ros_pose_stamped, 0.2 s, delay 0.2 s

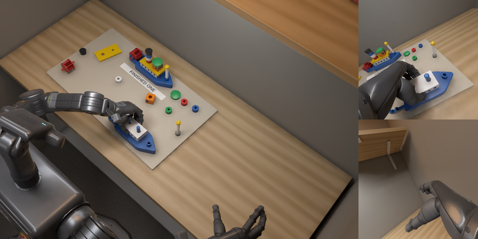R 327 -473 405, 86 38 -33, 49 -80 34, 96, tips 15 -12 123, 21 106 124, 4 106 125, -13 107 122, -28 104 102. L 446 56 77, -2 -30 -95, -100 7 0, 45, tips 15 -17 124, 20 -77 126, 4 -76 125, -13 -76 121, -28 -76 109. Base. Camera -60 -574 1405, 41 33 -85, 67 -74 3
right_pose: {position: {x: 0.3273, y: -0.4730, z: 0.4046}, orientation: {x: -0.754, y: -0.315, z: -0.577, w: 0.014}}
right_gripper: {position: 0.0960}
right_thumb: {thumb_x: 0.0149, thumb_y: -0.0120, thumb_z: 0.1231}
right_index: {index_x: 0.0211, index_y: 0.1056, index_z: 0.1242}
right_middle: {middle_x: 0.0039, middle_y: 0.1063, middle_z: 0.1253}
right_ring: {ring_x: -0.0125, ring_y: 0.1067, ring_z: 0.1216}
right_little: {little_x: -0.0281, little_y: 0.1044, little_z: 0.1022}
left_pose: {position: {x: 0.4456, y: 0.0564, z: 0.0772}, orientation: {x: 0.676, y: -0.722, z: 0.102, w: 0.111}}
left_gripper: {position: 0.0447}
left_thumb: {thumb_x: 0.0146, thumb_y: -0.0168, thumb_z: 0.1244}
left_index: {index_x: 0.0205, index_y: -0.0766, index_z: 0.1257}
left_middle: {middle_x: 0.0037, middle_y: -0.0765, middle_z: 0.1253}
left_ring: {ring_x: -0.0127, ring_y: -0.0762, ring_z: 0.1212}
left_little: {little_x: -0.0281, little_y: -0.0758, little_z: 0.1093}
base: {forward: 0.0000, left: 0.0000, turn_left: 0.000}

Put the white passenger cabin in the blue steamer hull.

right_pose: {position: {x: 0.3271, y: -0.4730, z: 0.4047}, orientation: {x: -0.754, y: -0.315, z: -0.577, w: 0.014}}
left_pose: {position: {x: 0.4452, y: 0.0567, z: 0.0611}, orientation: {x: 0.676, y: -0.721, z: 0.103, w: 0.111}}
left_gripper: {position: 0.0306}
left_thumb: {thumb_x: 0.0137, thumb_y: -0.0223, thumb_z: 0.1234}
left_index: {index_x: 0.0205, index_y: -0.0731, index_z: 0.1252}
left_middle: {middle_x: 0.0037, middle_y: -0.0745, middle_z: 0.1248}
left_ring: {ring_x: -0.0124, ring_y: -0.0744, ring_z: 0.1216}
left_little: {little_x: -0.0282, little_y: -0.0752, little_z: 0.1093}
base: {forward: 0.0001, left: 0.0001, turn_left: 0.000}
